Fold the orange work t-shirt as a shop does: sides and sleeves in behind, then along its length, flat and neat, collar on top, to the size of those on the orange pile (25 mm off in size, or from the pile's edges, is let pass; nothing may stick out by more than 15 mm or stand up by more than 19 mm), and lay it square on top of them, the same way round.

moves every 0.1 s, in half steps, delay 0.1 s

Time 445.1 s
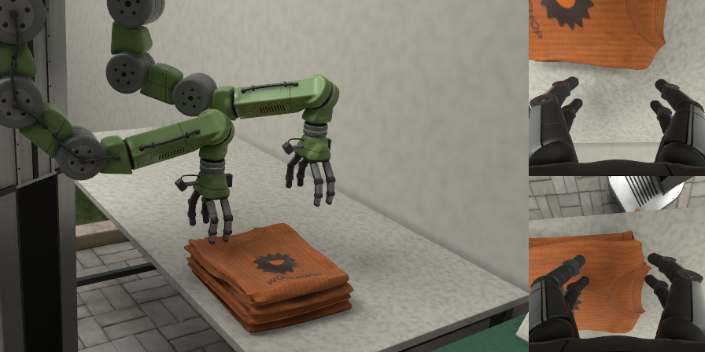C519 R480657600500600501450499586089t518447647i518552647m482553647r482447647e411605567 L540640624500600500449500586109t518562647i518437647m482437647r482562647e464586637

R525462492
R526464489
R528464487
R527466485
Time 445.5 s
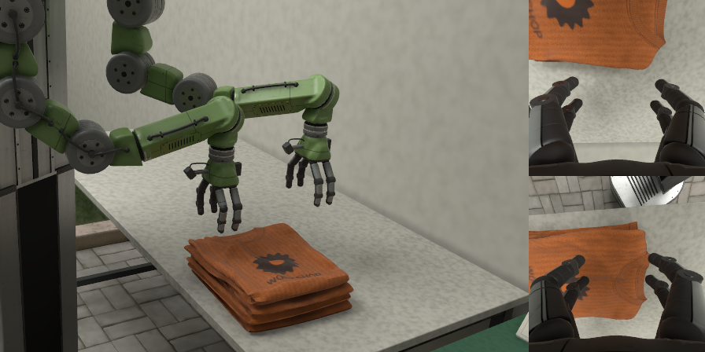C519 R486649598500600501450499586089t518447647i518553647m482553647r482447647e417601568 L540640624500600500449500586109t518562647i518437647m482437647r482562647e464586637

R523472486
R521476487
R516482490
R515486492
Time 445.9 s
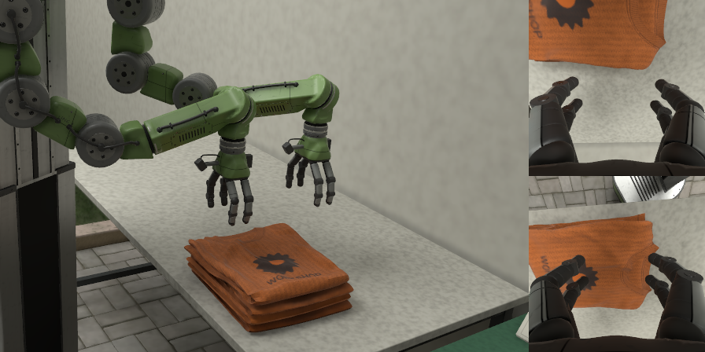C519 R491644595499600501450499586089t518447647i518553647m482553647r482447647e421598569 L540640624500600500449500586109t518562647i518437647m482437647r482562647e464586637

R509492494
R503494495
R499496496
hold
